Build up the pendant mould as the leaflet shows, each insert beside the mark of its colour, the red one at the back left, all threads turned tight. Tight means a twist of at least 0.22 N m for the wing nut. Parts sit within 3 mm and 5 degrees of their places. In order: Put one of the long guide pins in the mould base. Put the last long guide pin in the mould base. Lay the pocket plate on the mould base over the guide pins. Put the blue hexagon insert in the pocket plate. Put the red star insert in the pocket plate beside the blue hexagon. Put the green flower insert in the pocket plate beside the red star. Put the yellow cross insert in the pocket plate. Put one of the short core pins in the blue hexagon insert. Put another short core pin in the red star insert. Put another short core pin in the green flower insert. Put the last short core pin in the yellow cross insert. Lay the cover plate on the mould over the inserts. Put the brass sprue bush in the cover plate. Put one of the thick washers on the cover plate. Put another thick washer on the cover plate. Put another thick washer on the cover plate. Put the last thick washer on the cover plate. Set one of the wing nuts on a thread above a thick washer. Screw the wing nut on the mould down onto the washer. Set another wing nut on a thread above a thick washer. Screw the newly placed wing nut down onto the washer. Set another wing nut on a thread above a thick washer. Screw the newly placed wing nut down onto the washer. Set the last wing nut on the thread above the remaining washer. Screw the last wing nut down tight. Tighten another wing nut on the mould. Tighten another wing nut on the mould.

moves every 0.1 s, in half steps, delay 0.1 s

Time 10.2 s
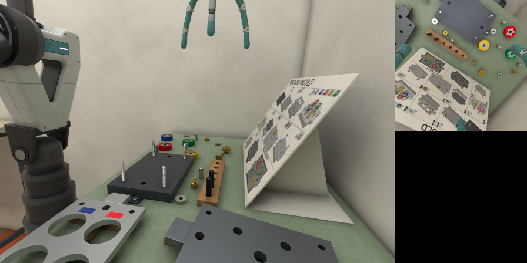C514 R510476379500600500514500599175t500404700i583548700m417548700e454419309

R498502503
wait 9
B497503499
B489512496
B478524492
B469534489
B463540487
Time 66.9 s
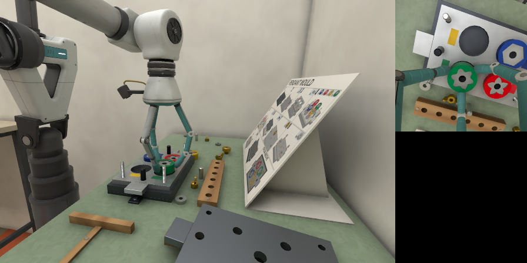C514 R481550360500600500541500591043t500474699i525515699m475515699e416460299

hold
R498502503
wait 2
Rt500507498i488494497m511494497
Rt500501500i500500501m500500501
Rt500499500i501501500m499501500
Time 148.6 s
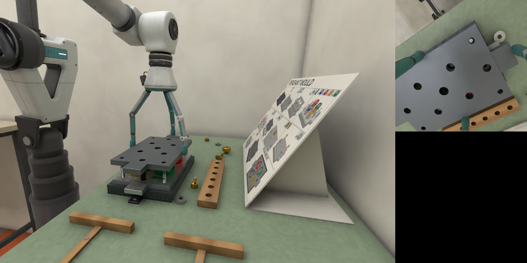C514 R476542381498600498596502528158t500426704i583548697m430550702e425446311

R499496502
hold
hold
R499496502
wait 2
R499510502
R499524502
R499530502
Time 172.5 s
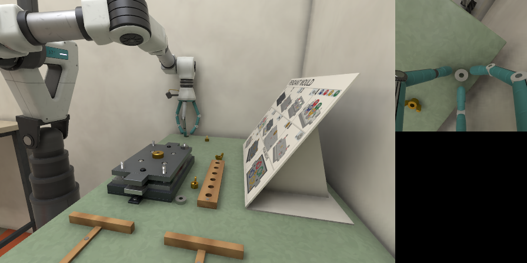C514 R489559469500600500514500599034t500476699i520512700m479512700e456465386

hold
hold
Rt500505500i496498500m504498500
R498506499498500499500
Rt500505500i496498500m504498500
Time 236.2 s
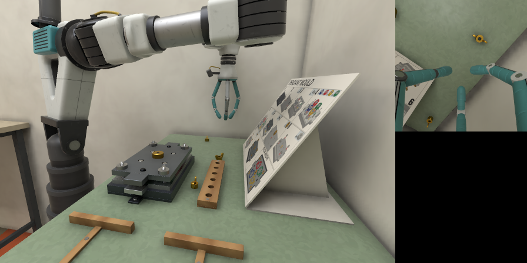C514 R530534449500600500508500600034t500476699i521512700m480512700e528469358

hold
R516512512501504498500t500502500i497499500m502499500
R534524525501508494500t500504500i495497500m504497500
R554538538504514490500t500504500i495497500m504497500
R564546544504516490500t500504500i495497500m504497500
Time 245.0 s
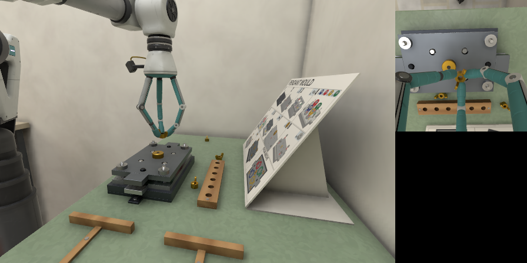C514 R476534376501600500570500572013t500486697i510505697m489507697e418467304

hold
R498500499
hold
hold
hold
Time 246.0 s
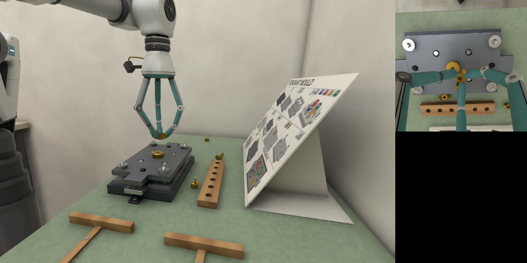C514 R477534375500600500570500572013t500486697i510506697m489507698e419467304

R489490491500492500500
R479482478498480499500
R457482452499458497500
R435490430498436496500
R424498414497424498500
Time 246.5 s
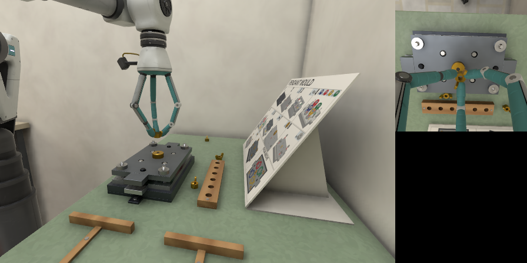C514 R473532370502600499558500581013t500486697i510506697m489506698e412469298

R422502413497422498500t500508497i490494496m510493495
R437510431497436498500
R455518454496454500500t500509497m511492495
R475518475497476501500i489493495
Rm512492495
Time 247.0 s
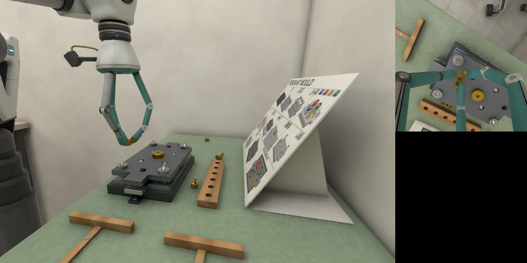C514 R460533354504600499515501599013t500486697i510506697m489506697e396475288

Ri488493495
hold
hold
R495514501t500507498i491496497m509493496
R490526501
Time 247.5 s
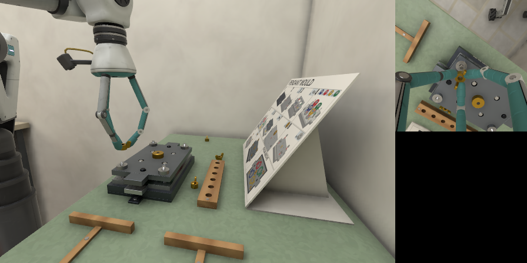C514 R459535354503600498513501599012t500486697i510506697m489506697e396475288

R491536499
R493538500
R496534500
R497524501500506500500t500508497i491494496m510493496
R497514501500540500500
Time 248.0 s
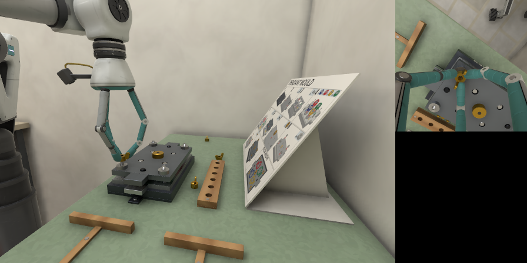C514 R459542353503600498514501599013t500486697i510506697m489506697e394476287

R499506502501582498500t500509497i490494495m511493495
R499502502501612498500t500509497i488493495m512491495
R499502502500624500500t500511496i485493494m513489494
R499502502500626500500t500506499i490497497m507492497
R500502500500622500500t500507498i489497496m509491496
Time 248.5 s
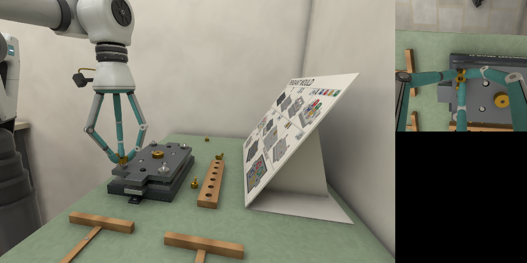C514 R459543353502600497577501564012t500487697i510505697m490507697e396476288

R500502500500586500500t500509497i487495495m511489495
R497502501500546500500t500511496i484494494m513488494
R497502501t500512496i483493494m514487494
Ri483494493
Rm514487493
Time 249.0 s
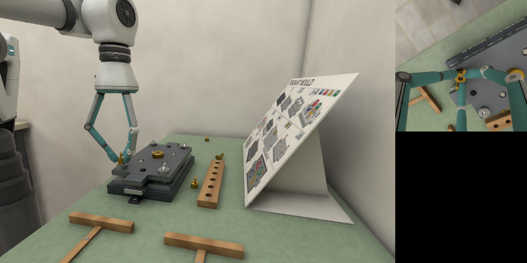C514 R459543353500600496595501531012t500487697i510505697m490507697e397476288

hold
Rt500506498i491497497m507493497
Rt500501500i500500501m500500501
Rt500499500i501500500m499501500
Rt500498500i501501500m499500500
Rt500498500i501501500m498500500
Rt500497500i502501500m497501500
Rt500490501i510506501m489505501
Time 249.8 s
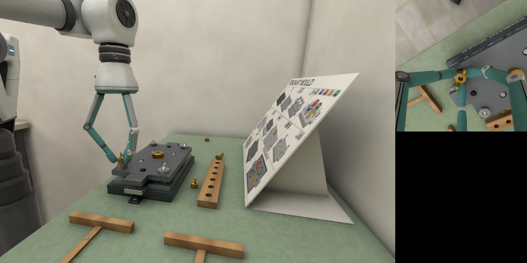C514 R459543353500600496595501531018t500483697i513507698m487509698e397476288

Rt500484501i515509501m483508501
Rt500481501i517511501m482509501
Rt500481501i517510501m484509501
Rt500482501i516510501m485509501
Rt500483500i516509500m485509500
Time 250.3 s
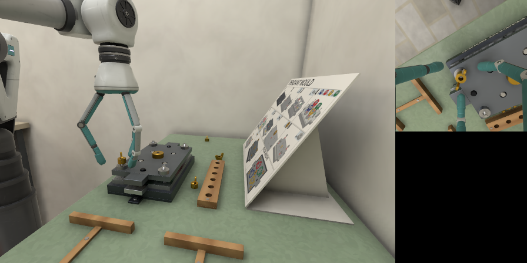C514 R459543353500600496595501531077t500454699i538522700m462522700e397476288

Rt500483500i515509500m485508500
Rt500483500i515509500m485508500
Rt500483500i515508500m485508500
Rt500484500i515508500m485509500
Rt500484500i514508500m485509500
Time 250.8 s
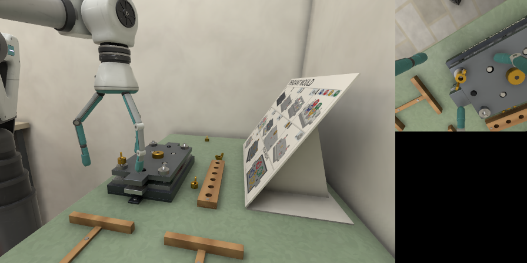C514 R459543353500600496595501531134t500425699i563536700m437536700e397476288

Rt500484500i514509500m486508500
Rt500484500i514509500m486508500
Ri510506499m490506499
hold
Rm499501500
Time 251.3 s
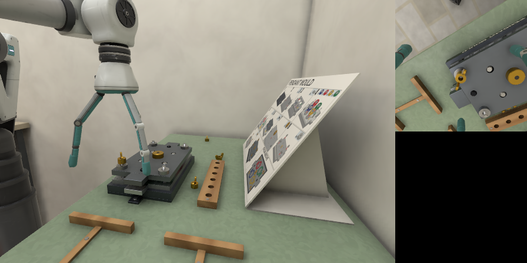C514 R459543353500600496595501531175t500404699i584548699m417548700e397476288

Ri501500500
hold
R499498502
hold
R499486502
R499468502
R507450507502500497500
R523444512505500491500
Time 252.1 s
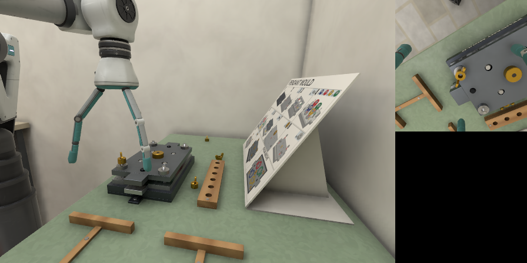C514 R460538353501600497595500531175t500404699i584548699m417548700e397475288

R541454518507500485500
R555470522509500482500
R560488525510500480500
R556500523510500480500
R543506517508500484500
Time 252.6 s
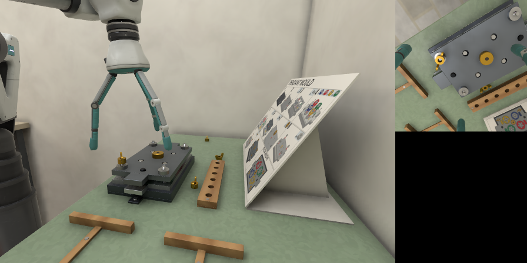C514 R471532358512599503594487531175t500404699i584548699m417548700e400474290

R524506510
hold
hold
hold
hold
R496520502
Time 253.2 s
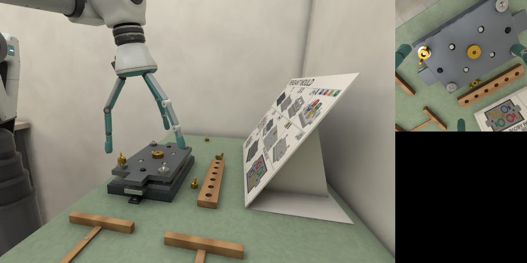C514 R475533359517598505594483530175t500404699i584548699m417548700e400474290

R498538503501500498500
R503536511
R510520518
R514506527
R516502531
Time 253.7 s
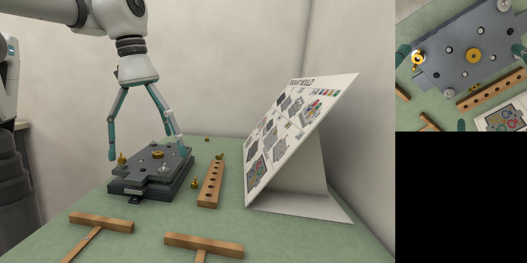C514 R477538362517598505594482530175t500404699i584548699m417548700e402475291

R522502525
R528500515
R533500499
R534500483t500503501
R526500469t500504502
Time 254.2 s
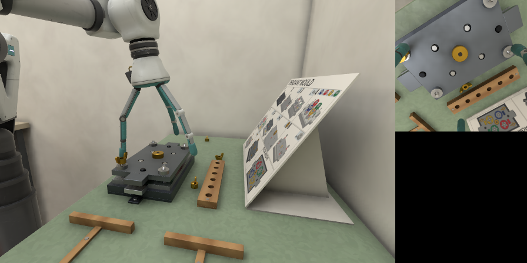C514 R483538364517598505594482530175t500401698i584548699m417548700e407474294

R514500457t500504502
R501500449t500504501
R485502456t500501500
R471502471
R462502489t500496498
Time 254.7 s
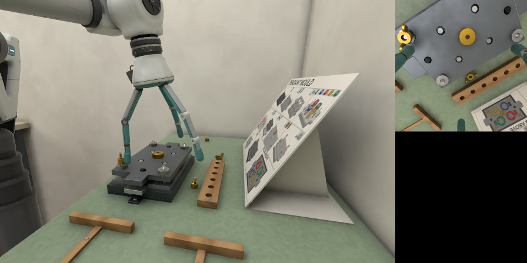C514 R483538356517598506594482530175t500408701i584548699m417548700e402475291

R461500507t500495498
R462502524t500493498
R470500538t500492498
R482500545t500493498
R499500548
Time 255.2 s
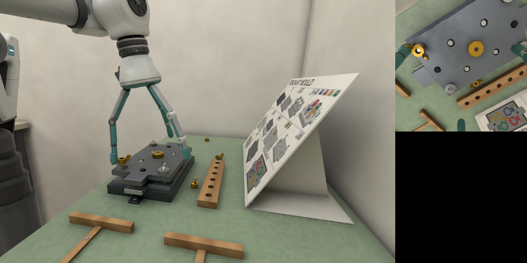C514 R477538360517598505593482531175t500401699i584548699m417548700e401475290

R514500542
R525500527t500501500
R533500511t500503501e522490511
R534500490t500505502
R530498474t500507502
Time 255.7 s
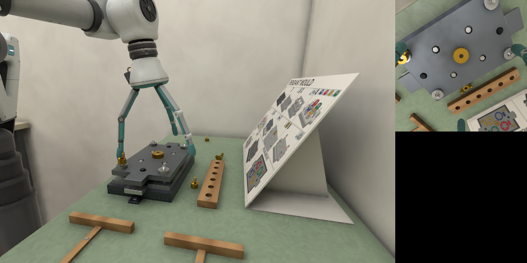C514 R482538365517598505594482530175t500398698i584548699m417548700e407474294

R520500460t500507502
R507500450t500506502
R491502453t500502501
R477502460
R466504479t500497499
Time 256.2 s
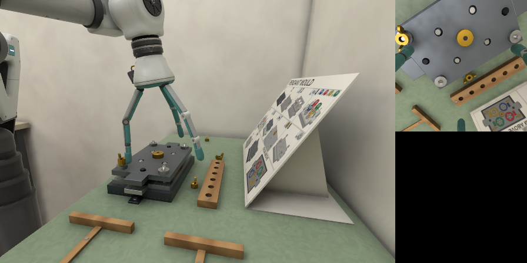C514 R484538357517598506594482529175t500408701i584548699m417548700e403474291

R460502497t500496499
R461502518t500494498
R466502533t500493498
R478500543t500493498
R491500549t500494498
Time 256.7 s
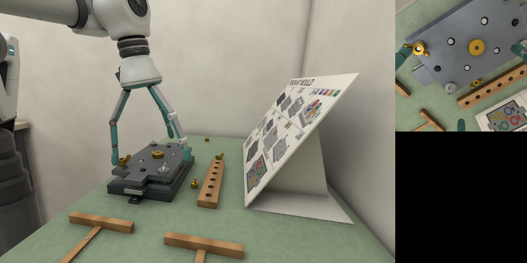C514 R477539359517598505593482531175t500403700i584548699m417548700e400475290

R508500545
R520500536
R530500516t500502500
R533500499t500504501
R531500479t500506502
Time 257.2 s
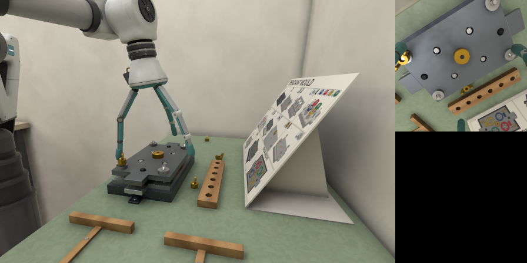C514 R481539365517598505594482530175t500398697i584548699m417548700e407474294

R526500465t500507502
R514500454t500506502
R500500446t500505502
R482502456t500501501
R469502470
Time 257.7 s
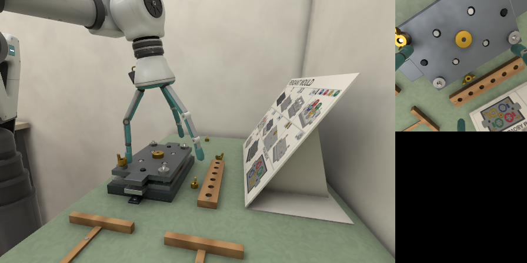C514 R484539357517598506594482529175t500408701i584548699m417548700e403475292

R461502490t500496499
R460502508t500494498
R464502527t500493498
R472500542t500493498
R487500548t500494498
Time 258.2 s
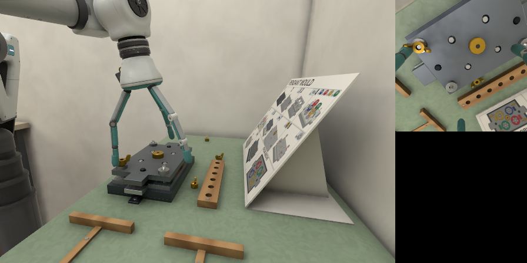C514 R478539358518598505593482530175t500404700i584548699m417548700e400475290

R499500548
R516500538
R527500526t500502500
R534500506t500503501
R533500488t500505502
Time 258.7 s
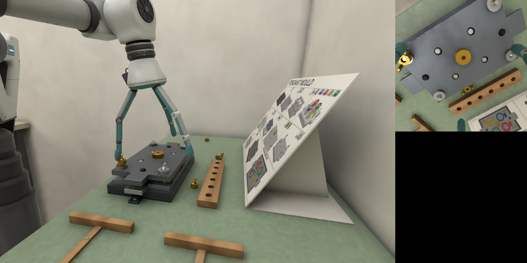C514 R481539365517598505594482531175t500398697i584548699m417548700e406475294

R528500470t500506502
R519500458t500506502
R505500449t500505502
R490502452
R475502464
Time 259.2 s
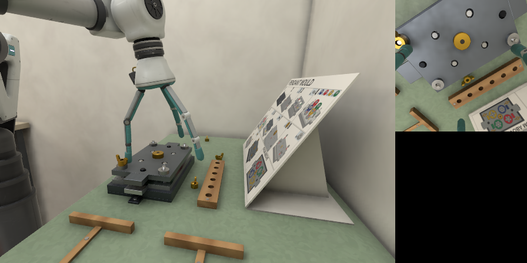C514 R485539358517598506594482529175t500408701i584548699m417548700e404475292

R465502481t500497499
R461502502t500495498
R461502518t500493498
R471500520t500493497
R483498516t500494498
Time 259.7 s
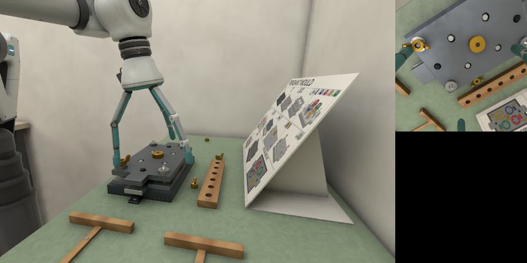C514 R478539357518598505593482530175t500405700i584548699m417548700e399475290

R494490506t500495498
R501480498
R503464495
R503454495t500501500
R501464498t500502501
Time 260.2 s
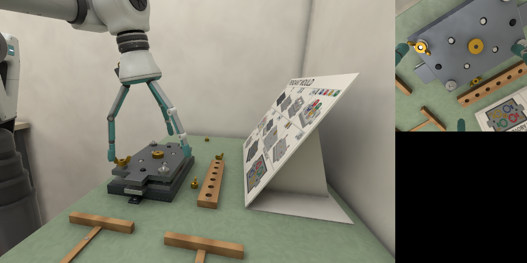C514 R478534357517598505594482530175t500401698i584548699m417548700e400475290

R500480500t500503501
hold
R497498501
hold
hold
R511492513499502502500t500506500i494497500m505497500
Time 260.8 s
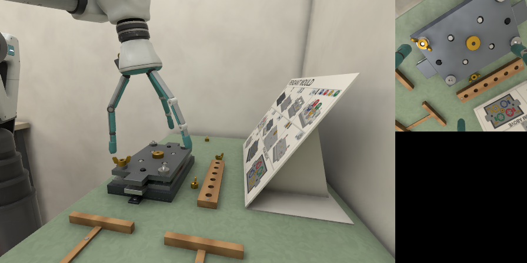C514 R478532357517598505594482530175t500404699i584548699m417548700e400475290

R526486530500502504500t500512500i490494500m510494500e542486523
R546486552499504506500t500512500i489494500m510494500e567478541
R559492564499506506500t500512500i490494500m509494500
R566498573498506508500t500512500i489494500m509494500
R571500576498506508500t500512500i490494500m509495500
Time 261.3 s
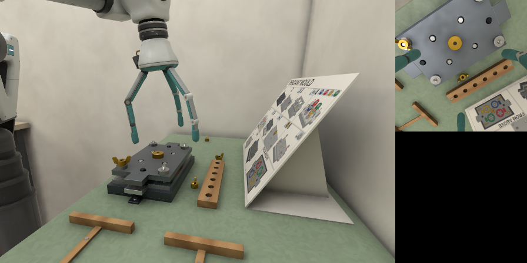C514 R488530367513599504595486527141t500424700i566538699m432539700e414471299

R570500578498506508500t500512500i489494500m510495500
R570498578499506506500t500512500i489494500m510495500
R568500577499506506500t500512500i489494500m510495500
R569500575499506506500t500512500i489494500m510494500e573486596
R571502576499506506500t500512500i489494500m510494500e566486599
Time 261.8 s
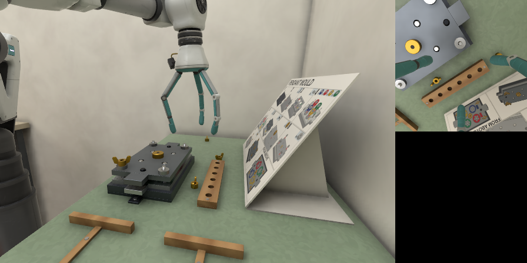C514 R503530383506600502597493523101t500444700i549528699m449530700e431468319

R569506575499508506500t500512500i490494500m510494500e561488603
R566520573499506506500t500512500i490494500m510494500
R560536567497506505500t500512500i490494500m510494500
R549560554498504503500t500512500i490494500m510494500
R536576541498504503500t500512500i490494500m511494500
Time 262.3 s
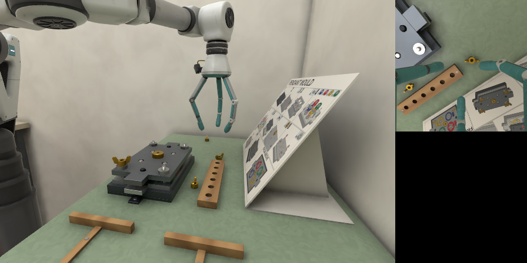C514 R517535398501600500598499519062t500465700i532519699m465520700e443467341

R521582522t500512500i490494500m511494500
R509574512t500505500i491495500m511493500
R500550504t500503500i496497500m505497500
Ri500499500
Rt500509498i492495498m508495497
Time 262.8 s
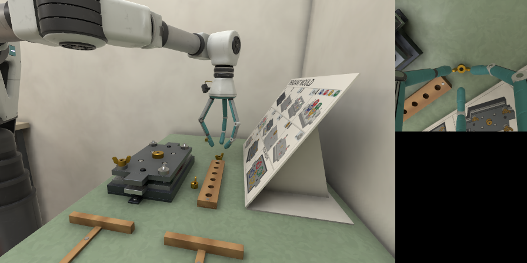C514 R520549401500600500598500518037t500476700i521512699m477513700e445473346

Rt500501500i499500500m502499500
R497500501
hold
R497512501
R500532500e504510509
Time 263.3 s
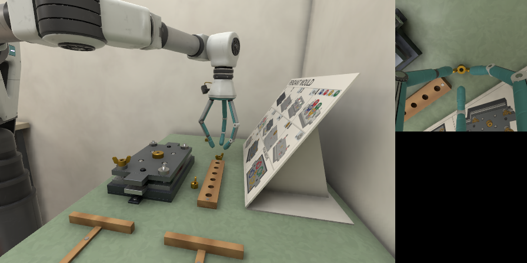C514 R520549401500600500598500518034t500477700i520512699m480512700e445474345

R500550500
R499558502
R496550502
hold
R497512501
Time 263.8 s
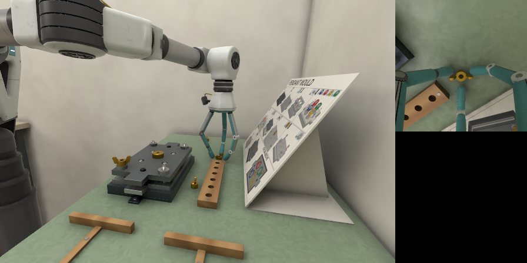C514 R520559401500600500598500518034t500477700i520512699m480512700e445477346

hold
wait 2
Rt500505500i495497500m505497500
Ri492495500
Rt500505500i496498500m505497500
Rt500505500i496498500m505497500
